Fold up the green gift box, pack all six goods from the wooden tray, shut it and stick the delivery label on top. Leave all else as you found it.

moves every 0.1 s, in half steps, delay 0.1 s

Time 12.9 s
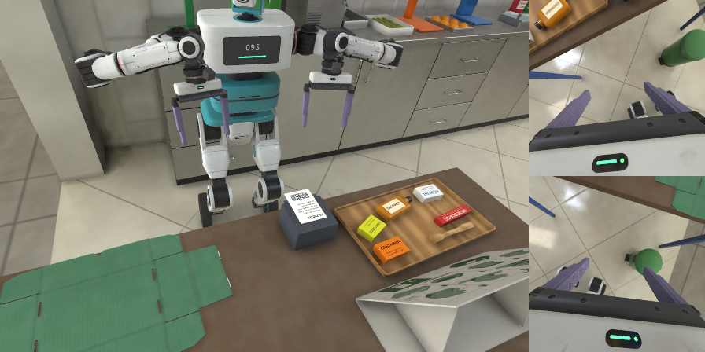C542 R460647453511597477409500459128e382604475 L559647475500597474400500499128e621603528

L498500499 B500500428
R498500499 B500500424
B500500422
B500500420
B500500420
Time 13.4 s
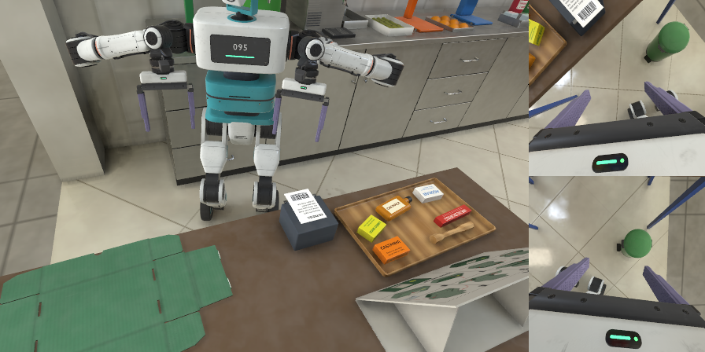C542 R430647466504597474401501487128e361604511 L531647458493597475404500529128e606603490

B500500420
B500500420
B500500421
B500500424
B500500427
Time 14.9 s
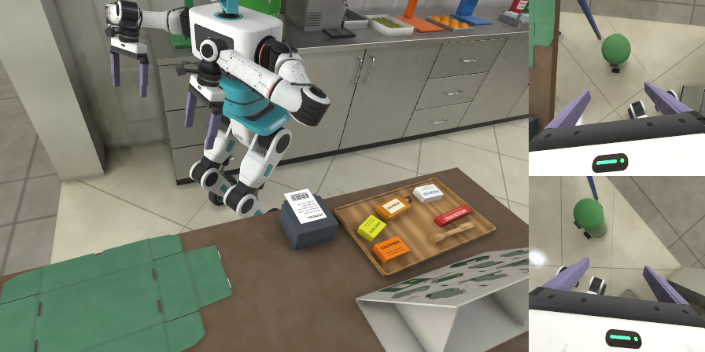C542 R385647523487597478415501552128e359604601 L458647454479597485444500583128e537603432

R501500498 B501500496
B509500500
B521500501
B534500500
B544500500
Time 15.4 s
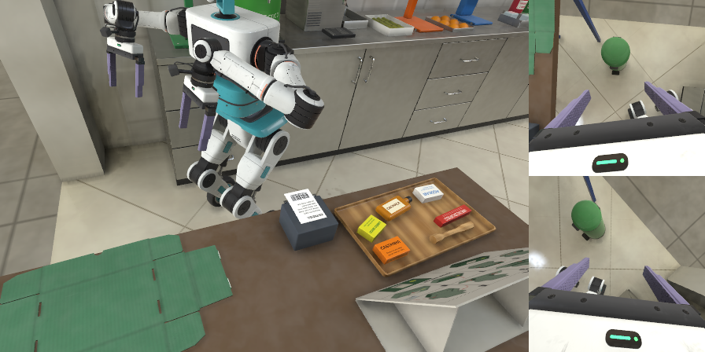C542 R379646517487597478415500553128e353604595 L452647448478597485444500583128e531603426

B552500500
B558500500
B562500500
B561500500
B558500500
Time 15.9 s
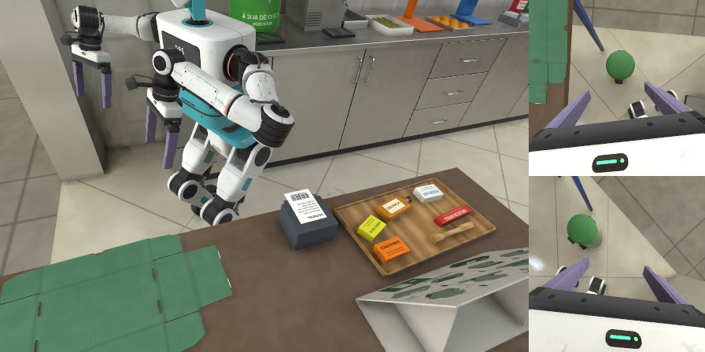C542 R354647491487597478415500553128e331604572 L427647422479597486444500583128e508603403

B552500500
B545500501
R502500501 B534500501
B522500500
B510500500
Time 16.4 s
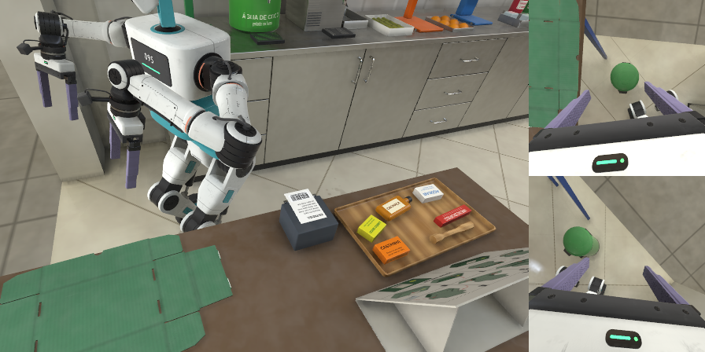C542 R341647477487597478415501553128e316604555 L414647408479597486444500583128e493603386

B502500503
B499500509
B499500518
B500500526
L503500499 B501500534
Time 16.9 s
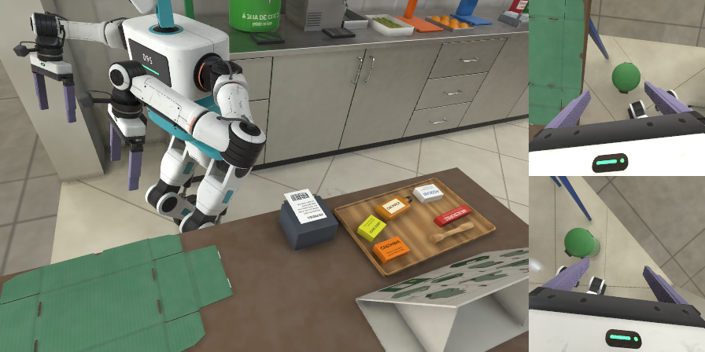C542 R343647472488597477412501548128e313604548 L419647407479597484439500580128e499603389

B501500541
R501500498 B500500548
B500500554
B500500560
B500500565
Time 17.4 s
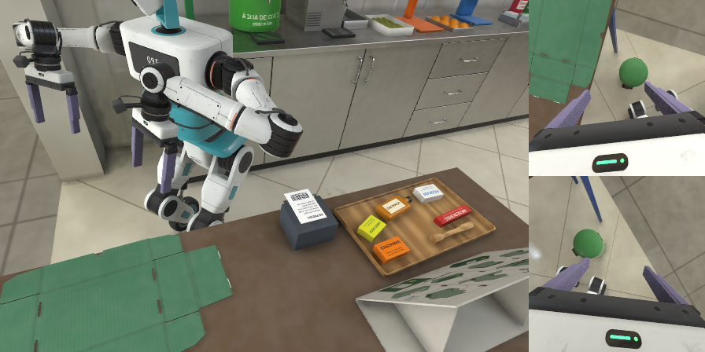C542 R353647453493597475405500530128e309604522 L441647404483597481425500566128e523603402

B500500570
R501500498499498502500 B500500574
B500500576
R500500500500500500500 B500500578
L502500501 B500500580
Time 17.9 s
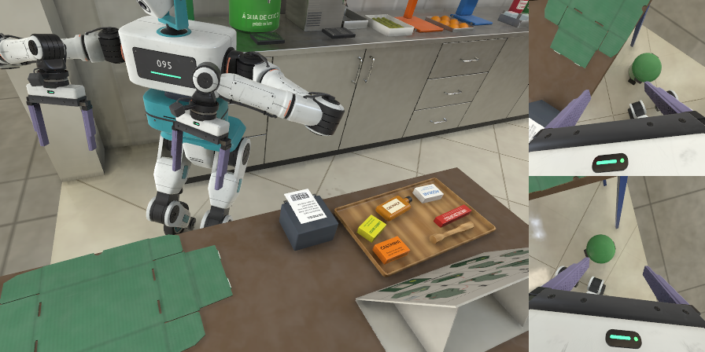C542 R374647429500597474400500501128e312604483 L472647407489597477409500542128e551603429

B500500580
B500500580
B500500579
B500500577
B500500574
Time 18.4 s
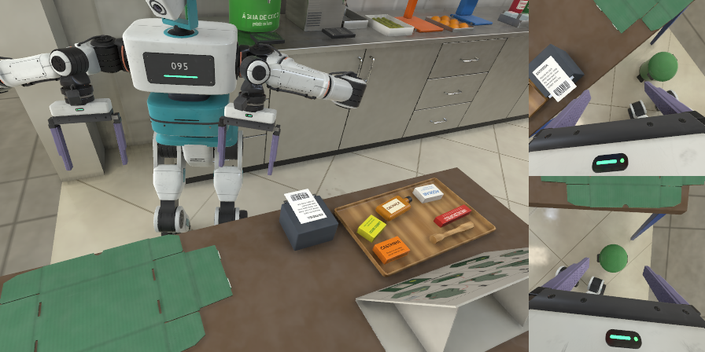C542 R403647412508597475404500471128e328604444 L504647421497597474401500512128e572603466

B500500570
B500500566
B500500561
B500500556
L499500497 B500500549
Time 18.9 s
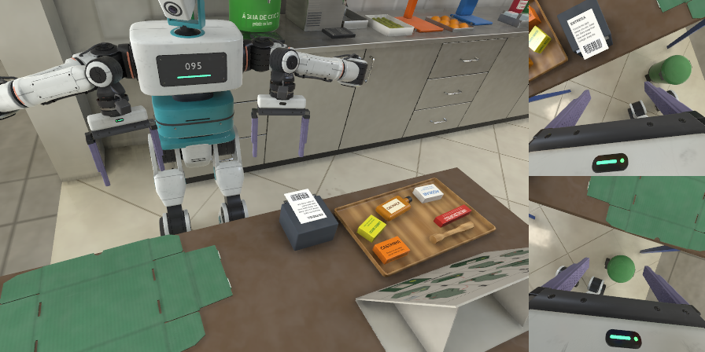C542 R432647404514597478416500446128e349604417 L526647440504597474401500486128e580603499

B500500542
B500500535
R497500501 B500500528
B500500521
B500500512
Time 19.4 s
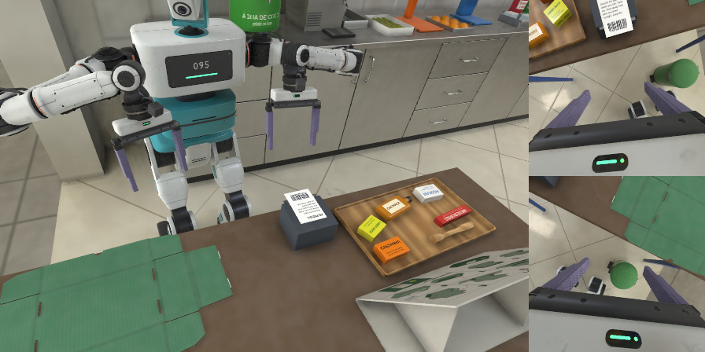C542 R444647404516597480422500437128e362604406 L534647449506597475403500474128e581603516

L498500499
hold
hold
hold
R497500494500500500489 L497500494498500499489
R479502460495504497500 L486502460494502499500
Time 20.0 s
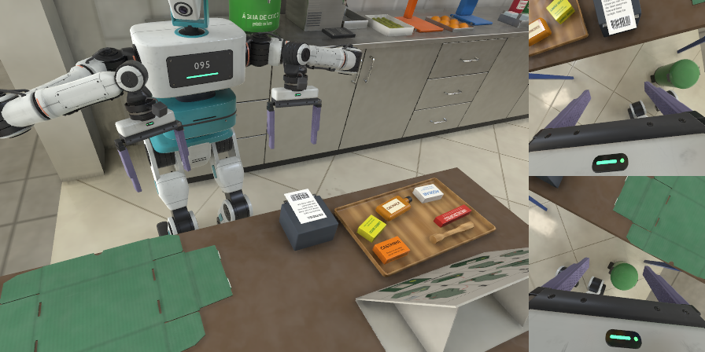C542 R444647403516597480423500437128e362604405 L534647449507597475403500474128e581603516

R459504423490510494477 L473504424487506499477
R449506405490512494500 L466506404482508499500
R447504400487512495487 L463506397480506498464
R447504397485512494500 L462504394479506497500
R445504396485512494488 L462504394479508497488
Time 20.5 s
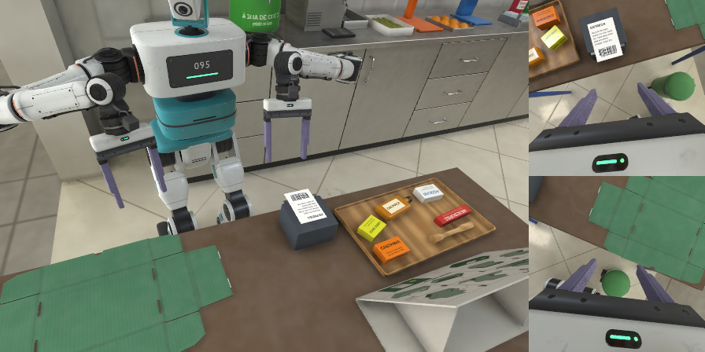C542 R432648381519593469417498444092e347606415 L525648426507592462402498479092e575606498

R445504396485512494500 L464504395479508497500
R447504397485512494488 L464504395479506497488
R446504399485514494500 L462504394478508499500
R444504398485514494488 L462506394479508500487e465512452
R447504397485512494500 L464506395479508500500e463508453
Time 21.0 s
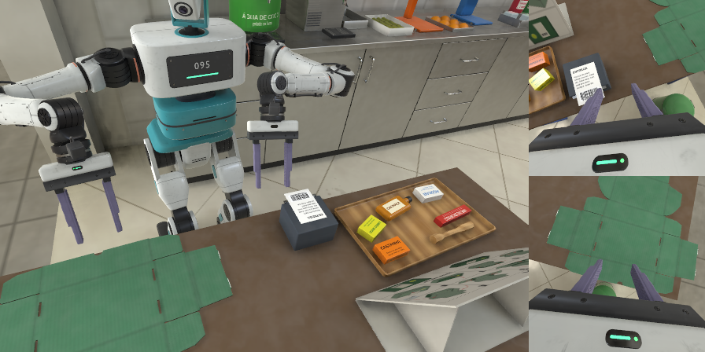C542 R415649349519587454410497456056e341607421 L514649394505582444401497487055e565609482

R447508397487512495488 L464506395479508497488
R447512397487512495500e501500498 L463510397479506497500
R448514398485512494487 L463512397478506499488
R447514400485512494500 L462516399478508499500
R447520400485512494488 L462518399479508497488
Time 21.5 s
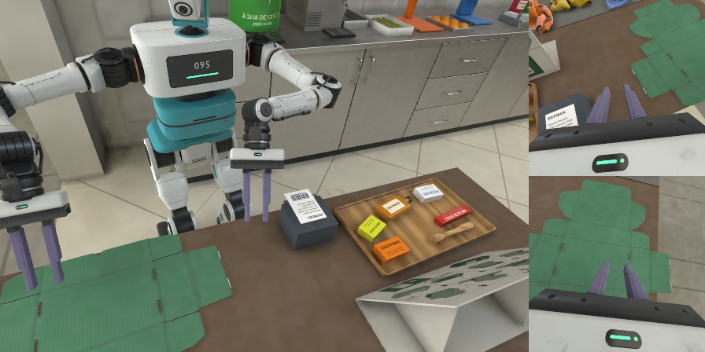C542 R400652324518580443406497466031e342608420 L504652369503572431400497493031e552614469

R450520399485512494500 L463520397479508497500
R450522399485512494490 L464522400479508497490
R449522401485514494500 L464522403478506499500
R452520405485512494493 L465520405479506500493
R461518419487510495500 L472516421485506498500
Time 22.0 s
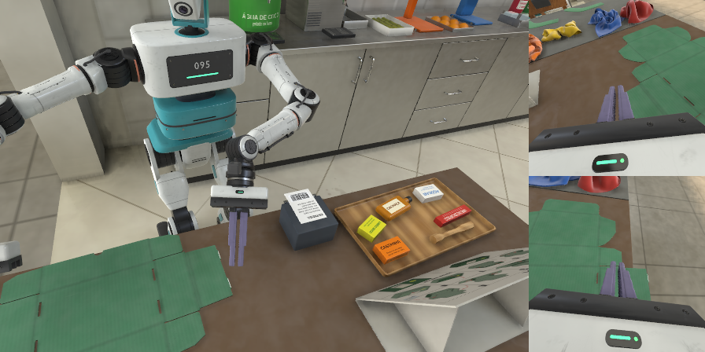C542 R383659294515570431402499478000e351613413 L493658339499557418400499501000e532620459

R472514442491508495500 L479512444488504497500
R485506466 L489506468491502499500
R497500485497502498500 L496502486
L500500496497500501500
R503500499
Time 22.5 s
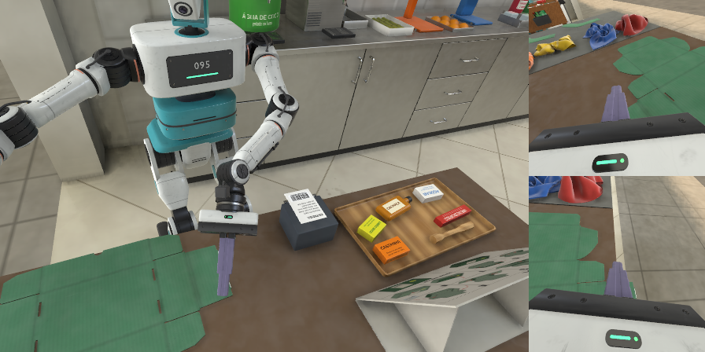C542 R378660285514567427402500482000e358615409 L490660330498552415400500503000e523621456

hold
hold
R504530500 L502530501
R508558502 L503558502
R508562502 L502562501
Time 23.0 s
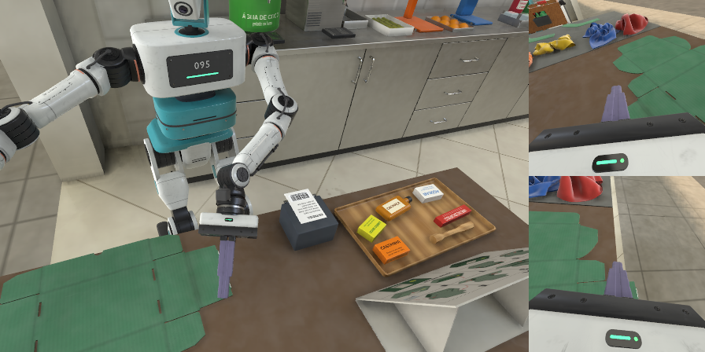C542 R379667285514567427402500482000e358617409 L490667330497552414400500503000e522624457

R508548502 L502546501
R503532502 L503532502
R500520500 L502522501
R500510500
hold
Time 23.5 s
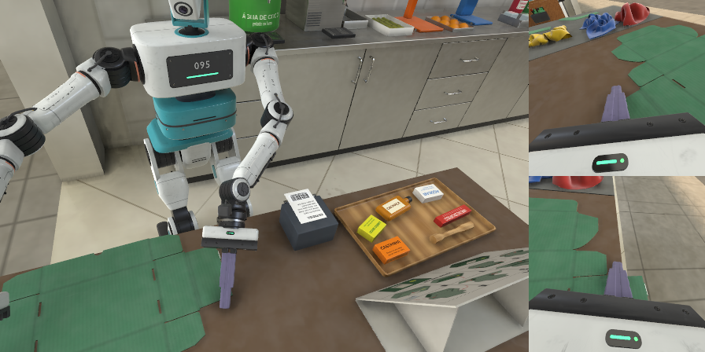C542 R380675286514567427402500482000e360620409 L490675331497551414400500503000e519628457

hold
R504502509 L489502503
R508504518502500501500 L483504509503500499500
R514504531512498503500 L492504521512498500500
R522506541523494504500 L512506535522496501500
R535508555534490509500 L531506550534494501500
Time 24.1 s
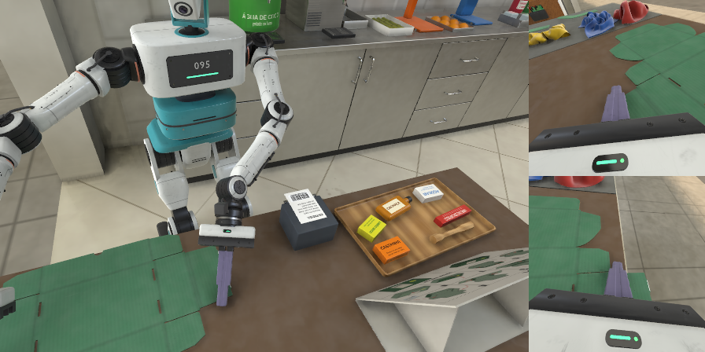C542 R383675292514572432402500480000e357618410 L489675335499558419400500502000e522626457

R542510566542488511500 L543508562542492499500
R545512573542486511500 L547508569546492501500
R543512576538486511500 L547510574547492502500
R543512576527488509500 L547508574546492501500
R545510573513488505500 L549510575544492500500
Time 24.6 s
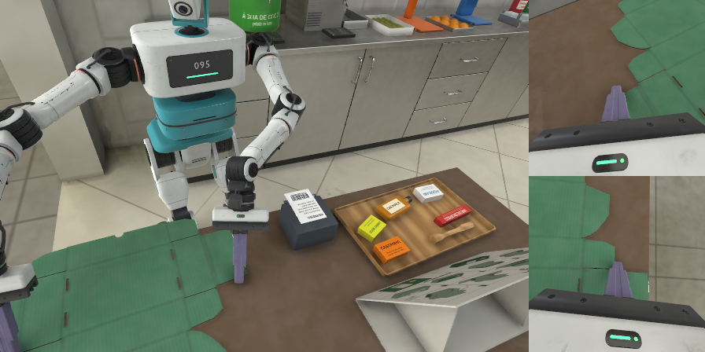C542 R394675309512591460405500470000e361614407 L500675351502583444400499496000e529618458

R541510573506488501500 L547508574531492502500
R541510573507488500500e466492519 L546506571520492502500
R541510568504488500500 L543506565512492500500e560496528
R538510562503488499500 L538506557507492500500
R529510549504490500500 L531504546
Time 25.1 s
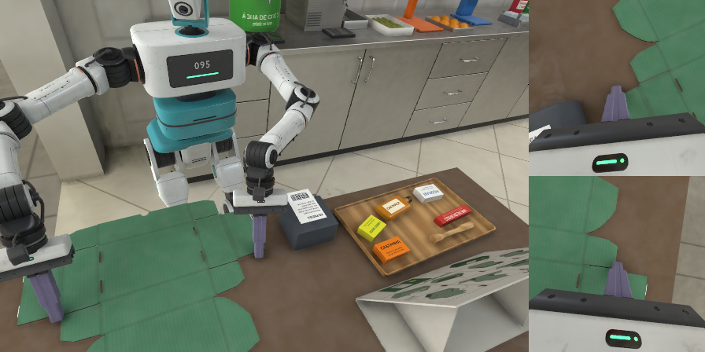C542 R406675328515592464409499459000e351613413 L512676371504592462401500488000e543617464

R521510535504494500500 L523504532503496499500
R514510520 L513504517
R508510510503498499500
L503504502
R502508504
